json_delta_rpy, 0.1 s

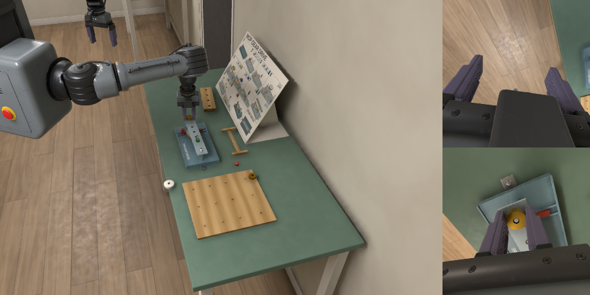R 498 -372 84, 1 0 -100, 37 -93 0, 28. L 530 20 372, 0 0 -100, 0 -100 0, 94. Base. Camera -751 -927 1067, 72 23 -65, 31 -95 0

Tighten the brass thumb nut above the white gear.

{"right": {"rotation": {"roll": 0.0, "pitch": 0.0, "yaw": -12.2}, "grip": 0.00}}
